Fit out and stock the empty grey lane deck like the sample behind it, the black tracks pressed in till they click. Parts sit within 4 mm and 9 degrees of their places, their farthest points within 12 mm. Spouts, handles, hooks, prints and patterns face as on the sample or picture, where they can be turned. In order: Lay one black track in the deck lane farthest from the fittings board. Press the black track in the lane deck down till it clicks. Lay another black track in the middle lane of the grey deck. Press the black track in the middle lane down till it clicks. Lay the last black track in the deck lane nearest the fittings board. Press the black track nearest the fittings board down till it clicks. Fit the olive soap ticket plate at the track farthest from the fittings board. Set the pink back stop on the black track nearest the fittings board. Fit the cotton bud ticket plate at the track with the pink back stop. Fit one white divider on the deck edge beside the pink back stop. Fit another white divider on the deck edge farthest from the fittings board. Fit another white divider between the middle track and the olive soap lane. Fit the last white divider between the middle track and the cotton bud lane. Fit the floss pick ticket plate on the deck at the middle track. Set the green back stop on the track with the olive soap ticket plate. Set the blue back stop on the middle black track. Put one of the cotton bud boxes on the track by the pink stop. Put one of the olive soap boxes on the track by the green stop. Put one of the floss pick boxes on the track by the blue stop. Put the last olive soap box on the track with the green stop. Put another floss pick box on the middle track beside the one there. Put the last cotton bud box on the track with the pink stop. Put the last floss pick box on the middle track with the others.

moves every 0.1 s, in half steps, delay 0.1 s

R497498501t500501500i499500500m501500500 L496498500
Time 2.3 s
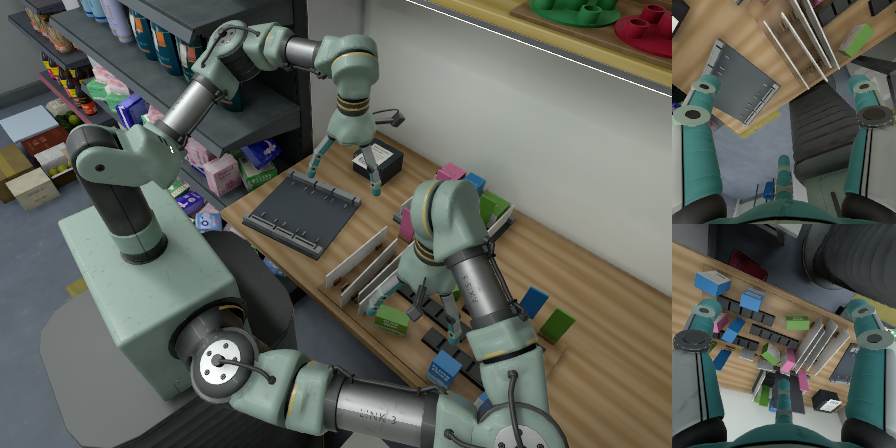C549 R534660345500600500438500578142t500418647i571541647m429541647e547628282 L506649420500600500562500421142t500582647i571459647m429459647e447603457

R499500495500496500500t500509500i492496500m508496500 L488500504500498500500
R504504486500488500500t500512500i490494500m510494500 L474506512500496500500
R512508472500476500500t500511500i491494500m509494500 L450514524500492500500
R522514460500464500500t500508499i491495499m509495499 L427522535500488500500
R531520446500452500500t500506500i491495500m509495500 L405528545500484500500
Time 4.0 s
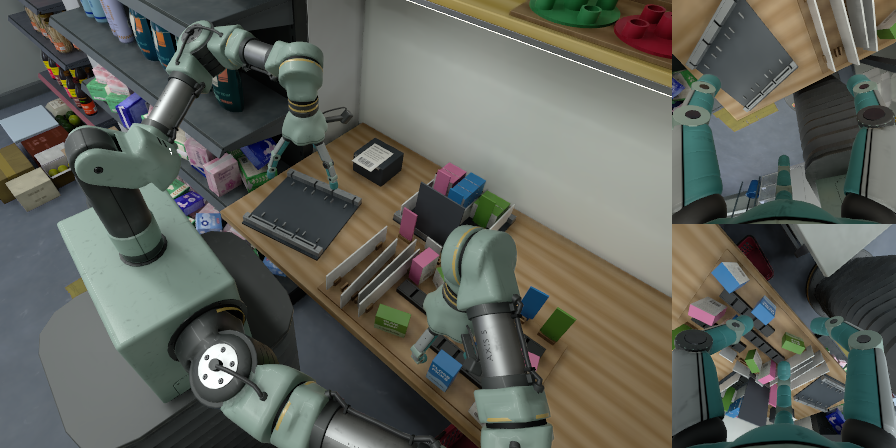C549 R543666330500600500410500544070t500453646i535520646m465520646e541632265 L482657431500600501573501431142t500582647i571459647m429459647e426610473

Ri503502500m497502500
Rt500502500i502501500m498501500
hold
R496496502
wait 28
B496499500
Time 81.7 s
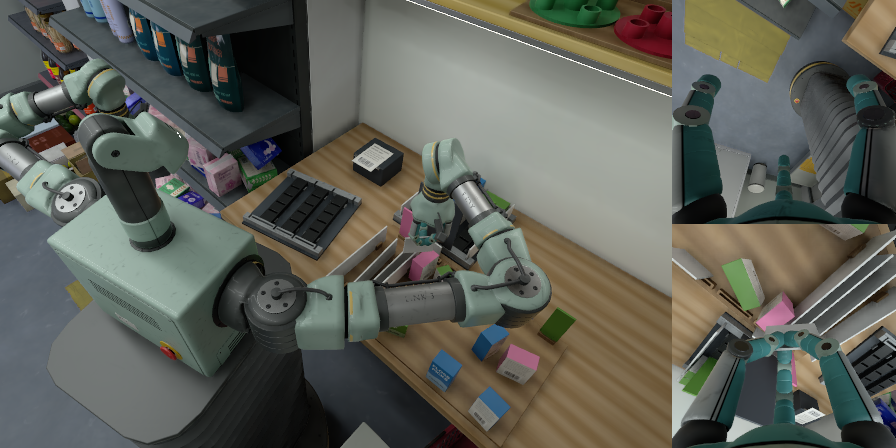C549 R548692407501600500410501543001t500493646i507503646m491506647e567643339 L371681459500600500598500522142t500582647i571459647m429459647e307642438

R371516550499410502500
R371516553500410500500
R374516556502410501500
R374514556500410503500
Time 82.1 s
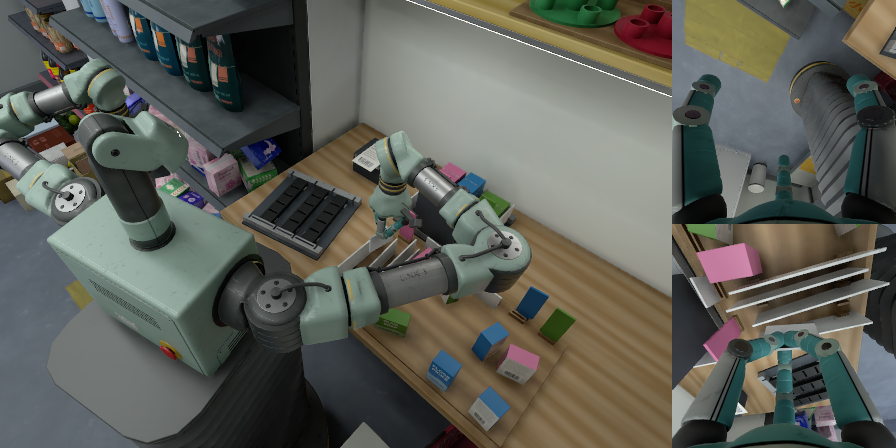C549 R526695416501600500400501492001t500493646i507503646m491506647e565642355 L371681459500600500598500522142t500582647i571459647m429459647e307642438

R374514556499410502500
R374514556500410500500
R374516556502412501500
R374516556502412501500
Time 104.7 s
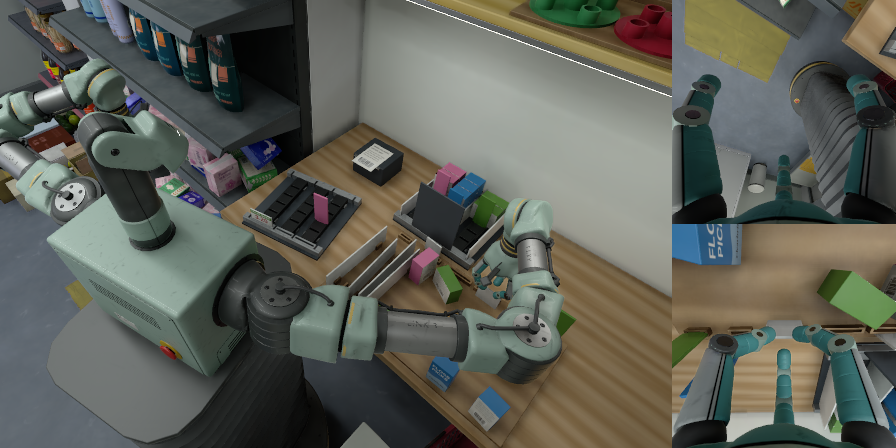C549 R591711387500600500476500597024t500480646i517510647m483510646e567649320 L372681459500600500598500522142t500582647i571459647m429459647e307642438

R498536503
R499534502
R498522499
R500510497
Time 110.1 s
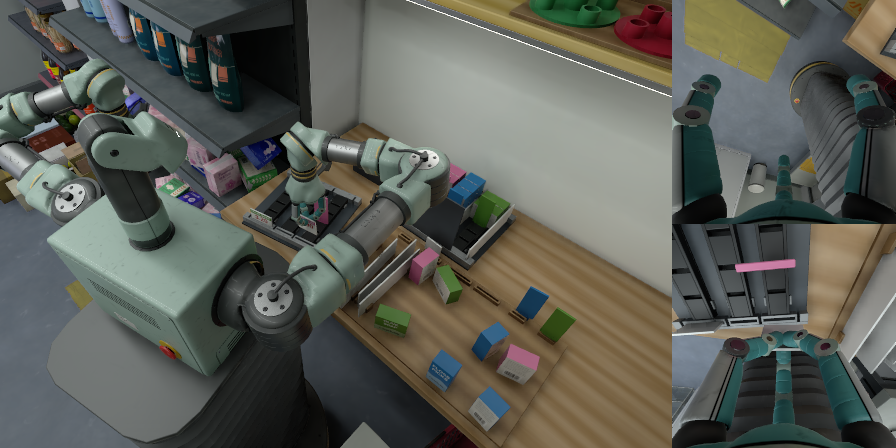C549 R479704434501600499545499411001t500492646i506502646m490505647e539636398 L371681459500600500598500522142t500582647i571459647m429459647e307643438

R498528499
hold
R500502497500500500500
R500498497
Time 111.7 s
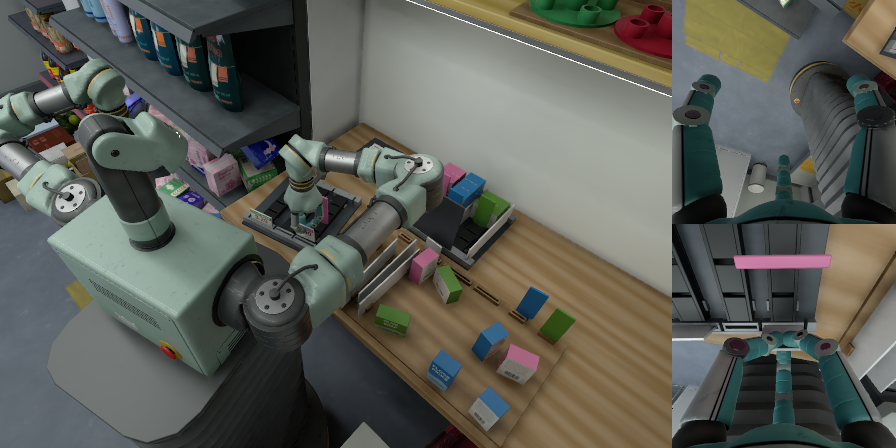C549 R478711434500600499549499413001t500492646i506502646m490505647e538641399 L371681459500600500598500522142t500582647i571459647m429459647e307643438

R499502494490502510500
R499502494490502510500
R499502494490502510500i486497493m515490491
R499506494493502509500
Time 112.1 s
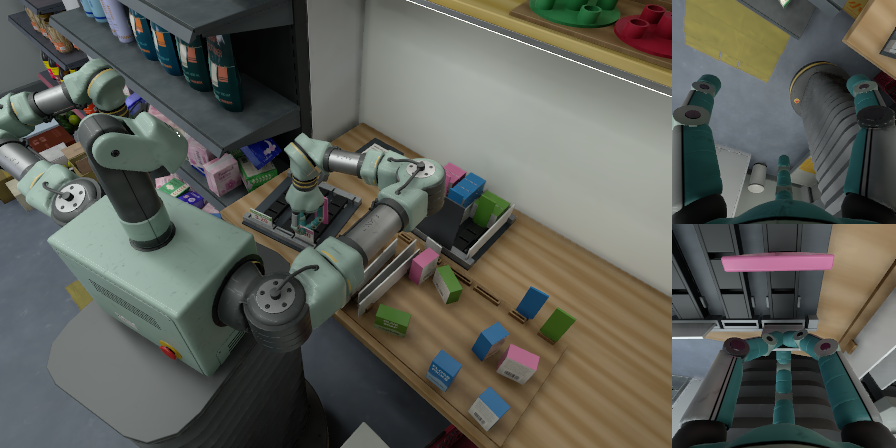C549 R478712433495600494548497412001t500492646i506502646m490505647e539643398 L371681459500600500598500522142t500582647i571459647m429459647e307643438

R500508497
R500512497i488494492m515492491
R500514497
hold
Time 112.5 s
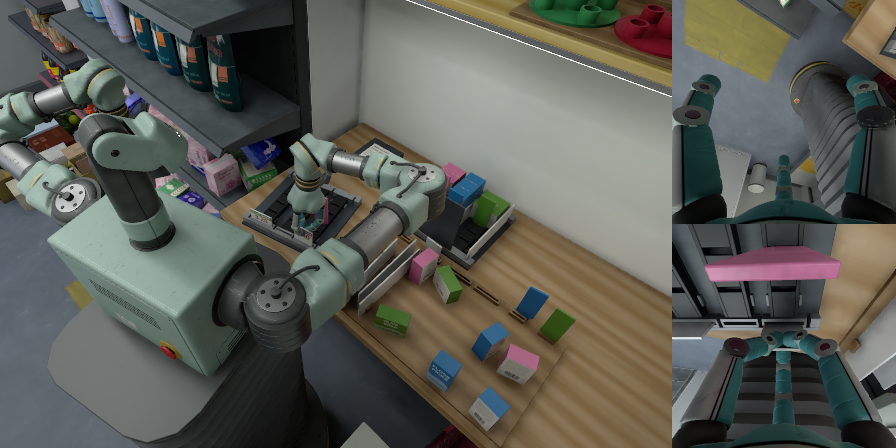C549 R478713433491599490547496412001t500492646i506502646m490505647e540645398 L371681459500600500598500522142t500582647i571459647m429459647e307643438

hold
hold
hold
R501504496
R501512496
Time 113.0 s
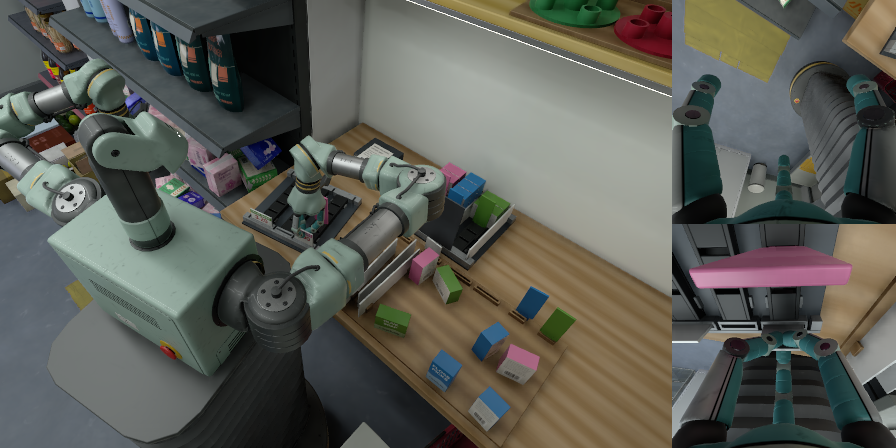C549 R478715433491599490547496412001t500492646i506502646m490505647e540646398 L371681459500600500598500522142t500582647i571459647m429459647e307643438

R501516496
R501514498
R501508498
hold
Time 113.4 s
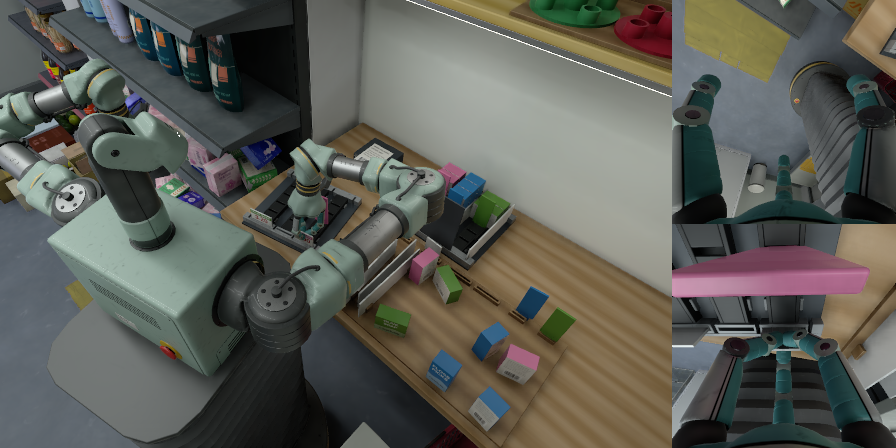C549 R478717433491599491547496412001t500492646i506502646m490505647e540648398 L371681459500600500598500522142t500582647i571459647m429459647e307643438

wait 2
Rt500507496i490496494m511493493
Rt500502499i497499498m504498498
Rt500499500i501500500m499500500
Rt500498500i502501500m498501500
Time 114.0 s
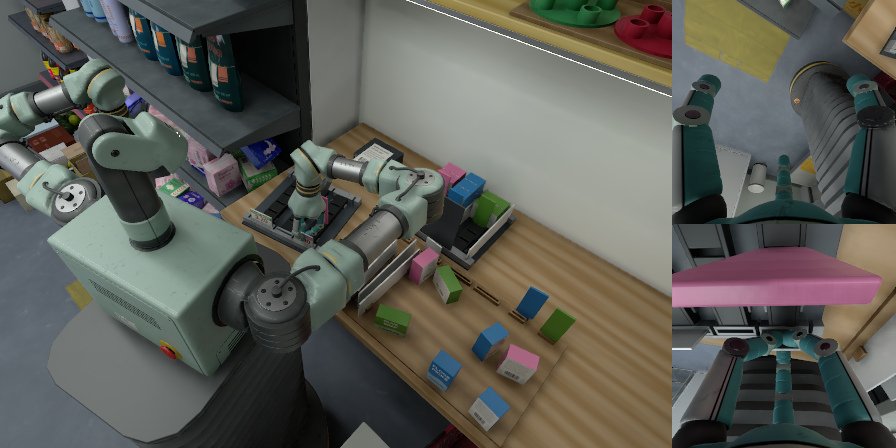C549 R478718433491599491547496412002t500491646i506502646m490505647e540648398 L371681459500600500598500522142t500582647i571459647m429459647e307643438

Rt500497500i503502500m498501500
Rt500496500i504502500m497502500
Rt500491500i509506500m494504499
Ri508506501m495503500
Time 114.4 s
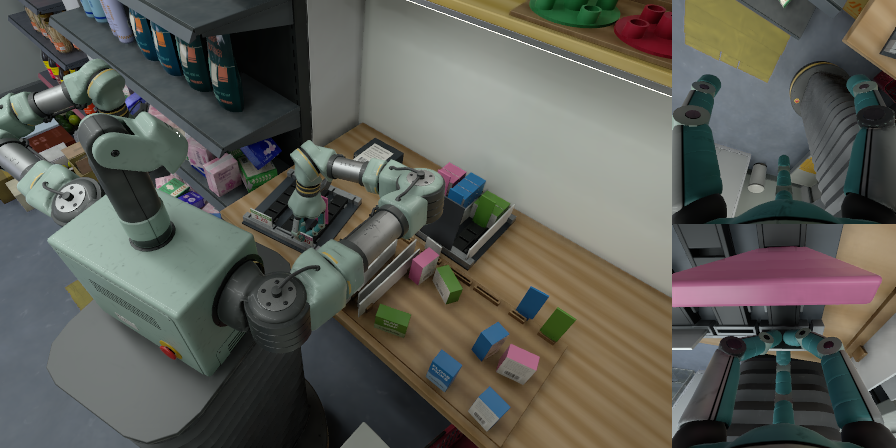C549 R478718433491599490547496412009t500488646i509503646m487507647e540648398 L371681459500600500598500522142t500582647i571459647m429459647e307643438

Rm497502500
Rt500498501m499501500
R500496497
R500482497
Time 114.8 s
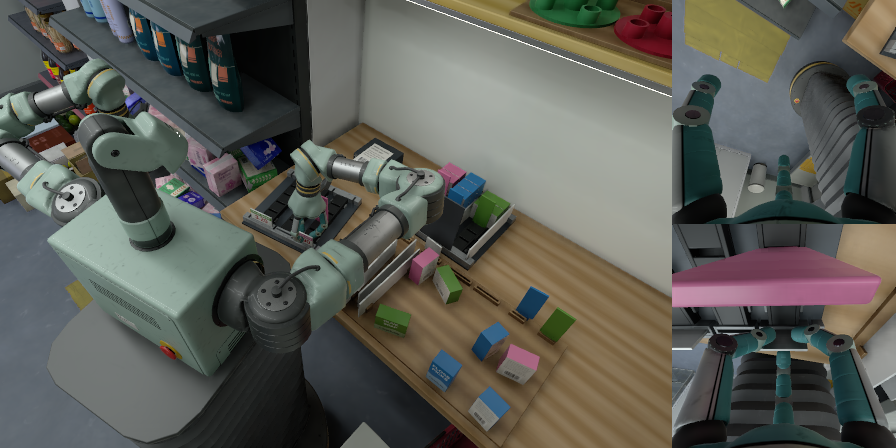C549 R478718433491599490547496412023t500480646i517509647m483509647e540648398 L371681459500600500598500522142t500582647i571459647m429459647e307643438

R504464495500504500500i500501500
R516444487497518498500
R531436476494536495500
R553448463489558494500
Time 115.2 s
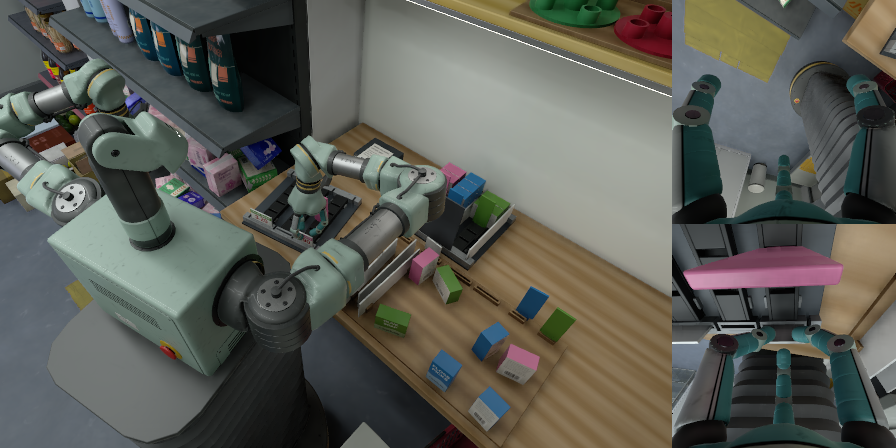C549 R478714433491599490545495411024t500480647i517510647m483510647e540645397 L371681459500600500598500522142t500582647i571459647m429459647e307643438

R569466452486576492500
R581482447485586490500
R583488444483592489500
R584490442483592489500
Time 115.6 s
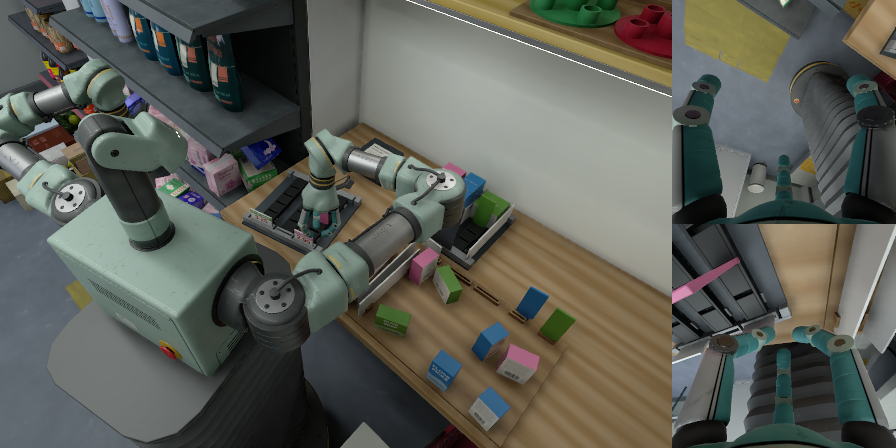C549 R488707426491599487508488401024t500480647i517510647m483510647e548642389 L371681459500600500598500522142t500582647i571459647m429459647e307643438

R584490442483594489500
R584488442483592489500
R583490444483592489500
R583490444483592489500
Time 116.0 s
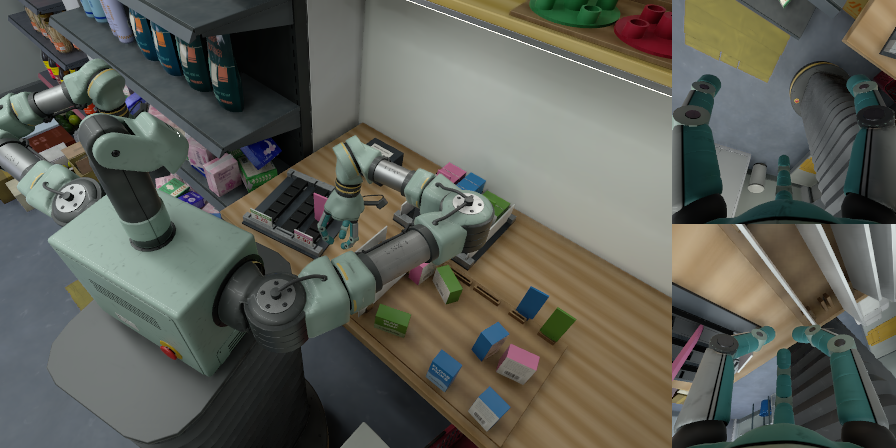C549 R502705417488598483456480413024t500480647i517510647m483510647e557643375 L371681459500600500598500522142t500582647i571459647m429459647e307643438

R580492444483590489500
R574496449485582490500
R563504456487570490500
R545518469492548494500
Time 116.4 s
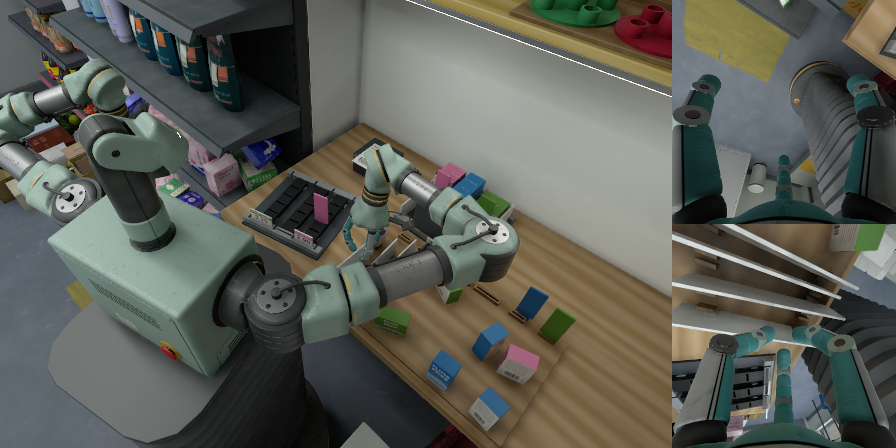C549 R516704408485597481417477449024t500480647i517510647m483510647e563644360 L371681459500600500598500522142t500582647i571459647m429459647e307643438

R525526481495528496500
R509522492
R502512497
hold
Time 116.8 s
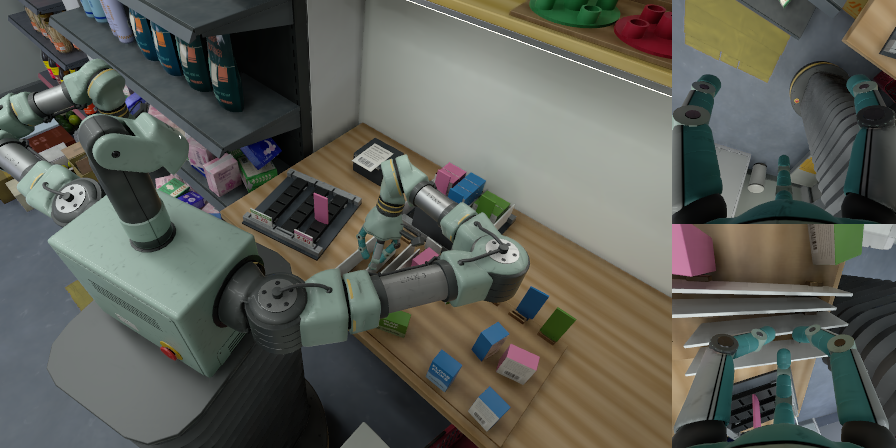C549 R522708404483597481408478469024t500480647i517510647m483510647e565647354 L371681459500600500598500522142t500582647i571459647m429459647e307643438

hold
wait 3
R498498499
hold
hold
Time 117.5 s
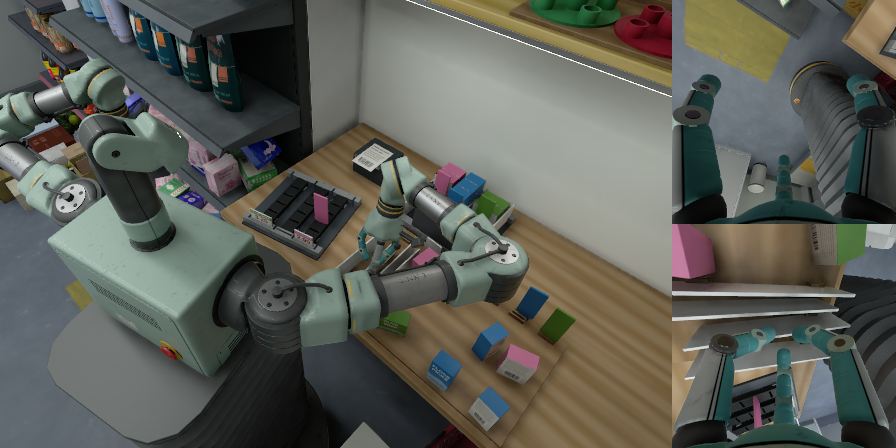C549 R522708404483597481408478469024t500480647i517510647m483510647e565647354 L371681459500600500598500522142t500582647i571459647m429459647e307643438

hold
R500512497t500501500i499499500m501500500
R500528497t500505498i495497498m505497498
R500538497t500501500i499500500m501500500
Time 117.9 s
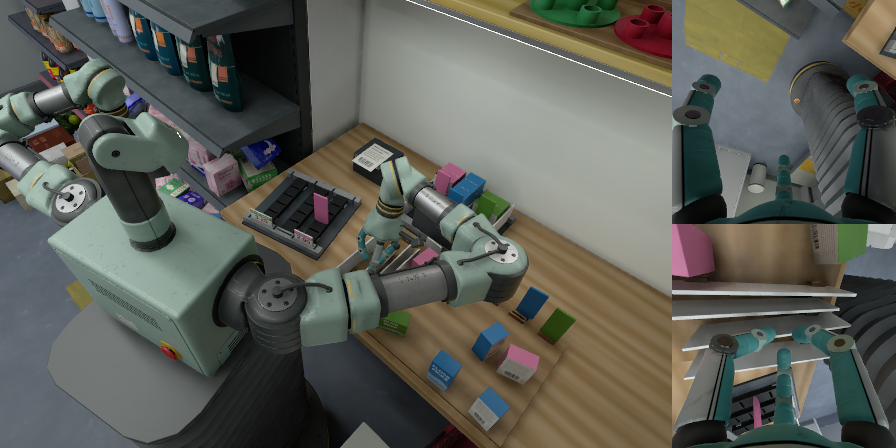C549 R521709404483597481408478469023t500480647i517510647m483510647e565647354 L371681459500600500598500522142t500582647i571459647m429459647e307643438

R500538497t500504498i496497498m505497498
R498524499t500499501i501501501m499501501
R500512497
Ri502501501m498501501
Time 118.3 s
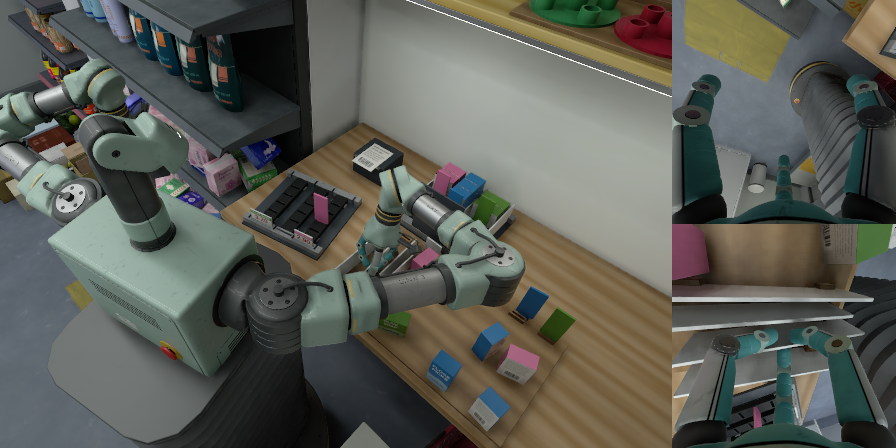C549 R521715404483597481408478469017t500483646i514508646m486508646e565651354 L371681459500600500598500522142t500582647i571459647m429459647e307643438

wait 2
Rt500505500i497498500m504498500
Rt500506500i496498500
Rt500506500i496498500m504498500
Rt500506500i496498500m504497500
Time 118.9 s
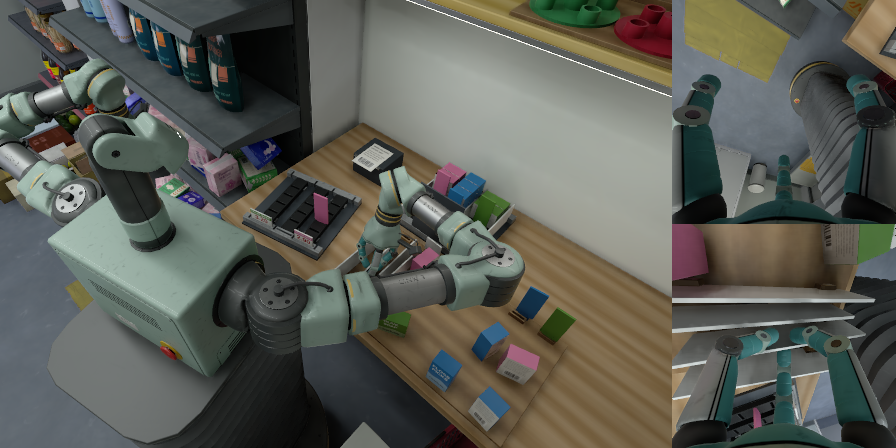C549 R521715404483597481408478469014t500485647i513508647m487508647e565651354 L371681459500600500598500522142t500582647i571459647m429459647e307643438

Rt500506500i496497500m504497500
Rt500506500i496497500m505497500
Rt500500499i495497500m500500499
Ri495498500
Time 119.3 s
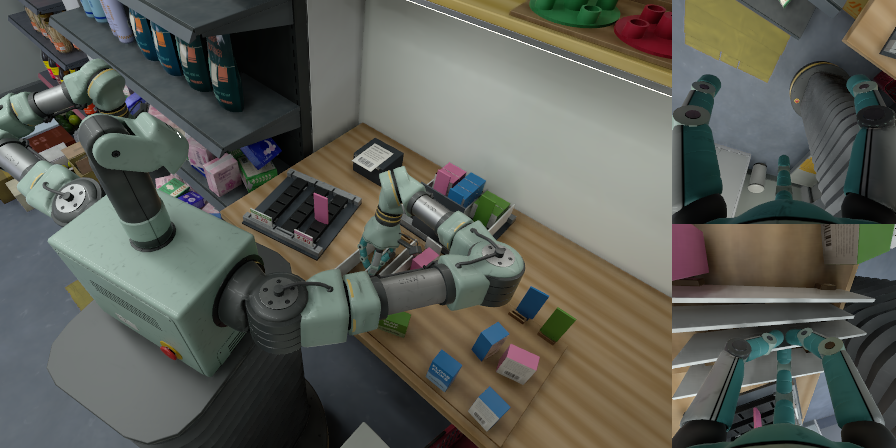C549 R521715404483597481408478469006t500491648i509505647m490507648e565651354 L371681459500600500598500522142t500582647i571459647m429459647e307643438

Rt500504498i498500499m504497498
Rt500510496i492496494m512493494
Rt500515493i486492489m519489489
Rt500517491i481489486m522487486
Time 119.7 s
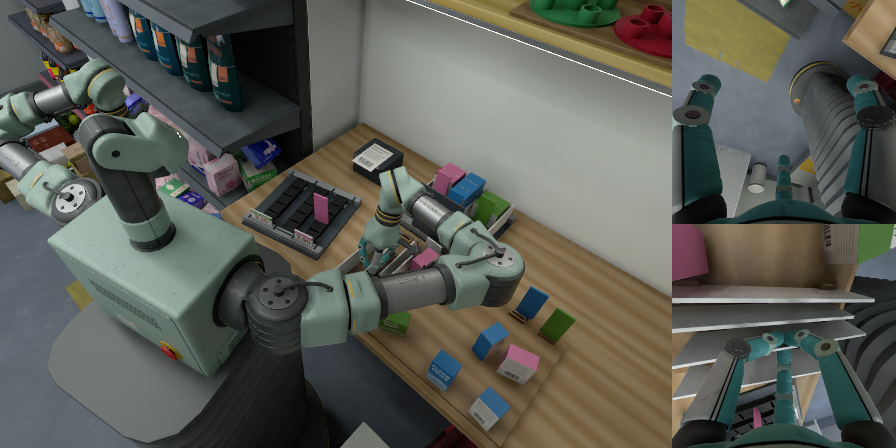C549 R521715404483597481408478469003t500492647i507504647m490507647e565651354 L371681459500600500598500522142t500582647i571459647m429459647e307643438

R498494499i482490487
R498480499
R498462499i483490488
R500434497
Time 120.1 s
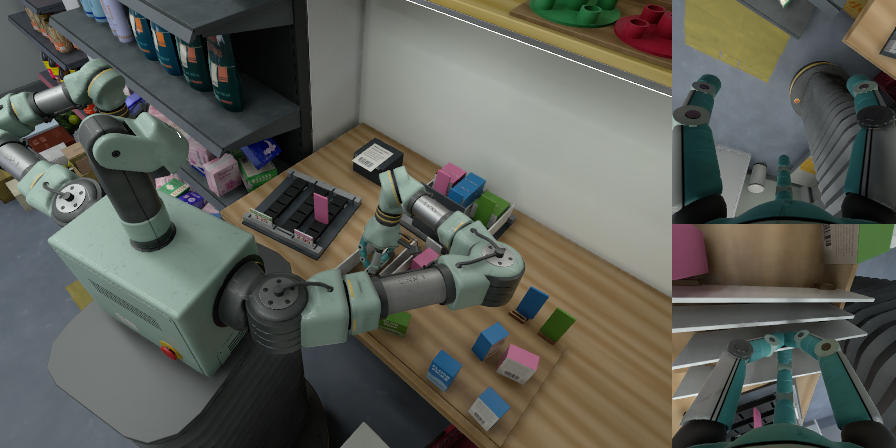C549 R521715404483597481407478469000t500494646i506503646m491507647e565651354 L371681459500600500598500522142t500582647i571459647m429459647e307643438

R499412502500498500500
R489404527500496500500
R474412556498494499500
R456440590498490499500
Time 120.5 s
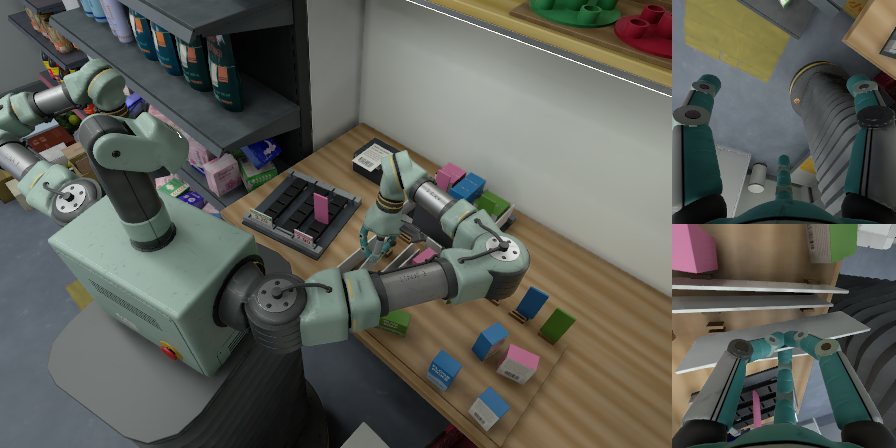C549 R521703405483597481408478468000t500494646i506503646m491507647e565644355 L371681459500600500598500522142t500582647i571459647m429459647e307643438

R446468613500488500500
R439490625500486500500
R439498628500486500500
R439500625500486500500
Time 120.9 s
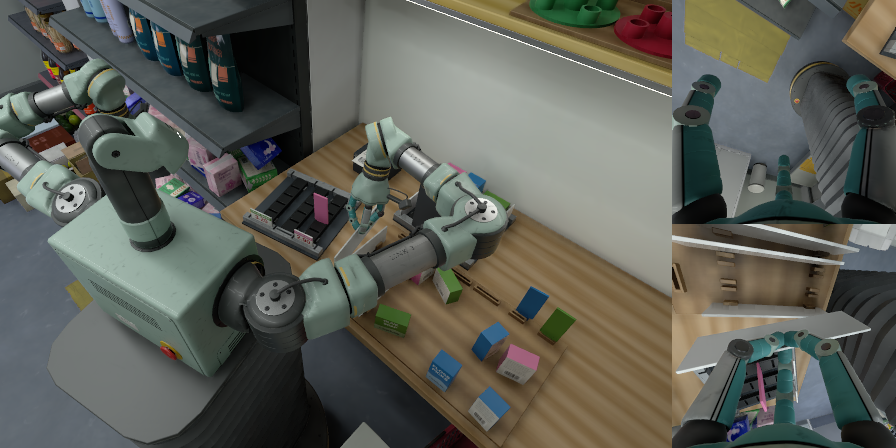C549 R513696422485597479410478463000t500494646i506503646m491507647e558639374 L371681459500600500598500522142t500582647i571459647m429459647e307643438

R443500620502486501500m520486486
R448506607502488501500
R458514589503490500500
R474524556
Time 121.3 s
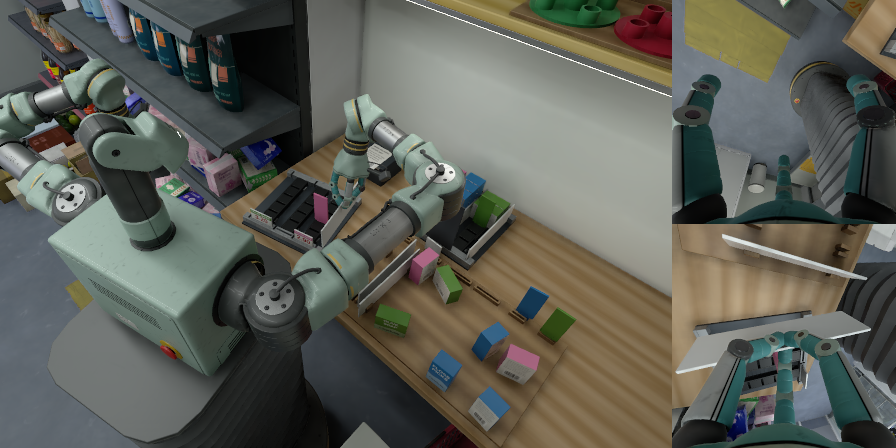C549 R503696443486596477413477456000t500494646i506503646m491507647e544638393 L371681459500600500598500522142t500582647i571459647m429459647e307643438

R487528526
R496522505
hold
hold
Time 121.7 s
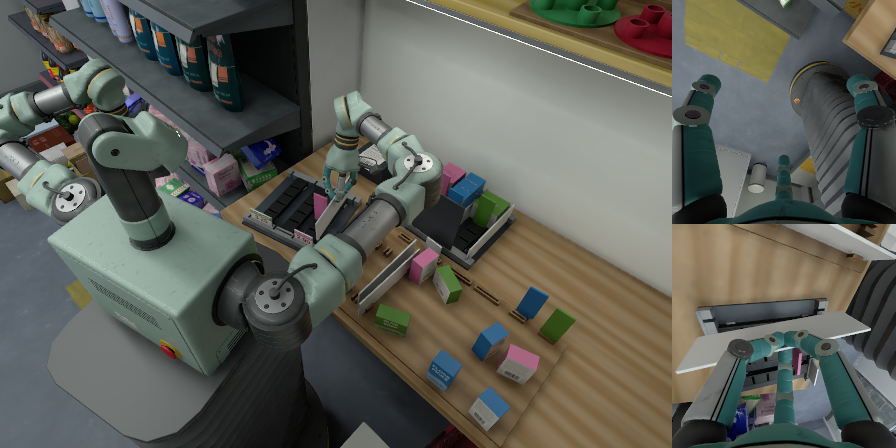C549 R500701451487597477414478454000t500494646i506503646m491507647e538640400 L371681459500600500598500522142t500582647i571459647m429459647e307643438

hold
hold
R502498497502504501500
R504502495505510504500
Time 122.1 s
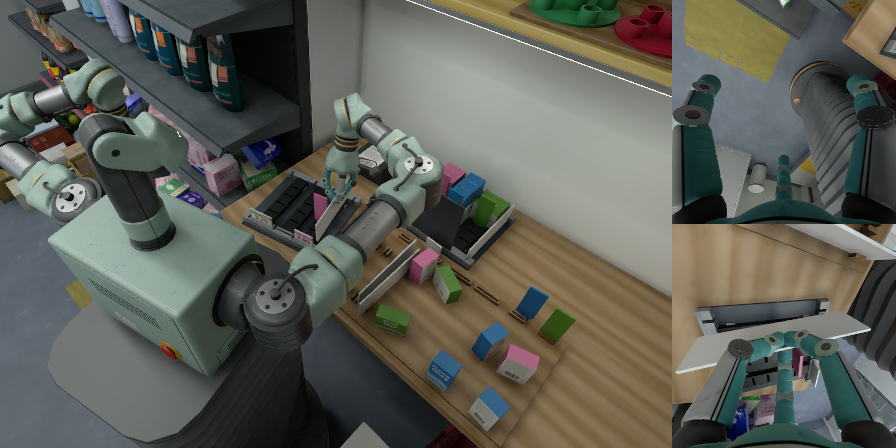C549 R500701451487597478414478454000t500494646i506503646m491507647e538640400 L371681459500600500598500522142t500582647i571459647m429459647e307643438

R504506495506514505500
R504512495506514505500
R502522497505510504500
R501532496t500515492m520485486
